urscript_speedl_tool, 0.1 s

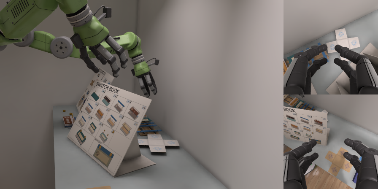R -87 95 751, 40 79 46, 76 0 -65, 63, tips 18 -40 147, 18 40 147, -18 40 147, -18 -40 147. L 60 269 1234, 43 90 -8, -17 -1 -99, 16, tips 18 16 146, 18 -16 147, -18 -16 147, -18 16 147. Base. Camera 496, 1 22 97, 100 -6 0

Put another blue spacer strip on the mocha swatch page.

speedl(in_tool([0.003, 0.000, 0.002, 0.00, 0.00, 0.00]), a=5) # right
rq_move(125) # right
set_thumb([0.000, 0.000, 0.000]) # right
set_index([0.000, 0.000, 0.000]) # right
set_middle([0.000, 0.000, 0.000]) # right
set_ring([0.000, 0.000, 0.000]) # right
speedl(in_tool([-0.050, -0.100, 0.188, 0.24, -0.26, -0.56]), a=5) # left
rq_move(223) # left
set_thumb([0.000, 0.000, 0.000]) # left
set_index([0.000, 0.000, 0.000]) # left
set_middle([0.000, 0.000, 0.000]) # left
set_ring([0.000, 0.000, 0.000]) # left
set_base([0.000, 0.000, 0.00])
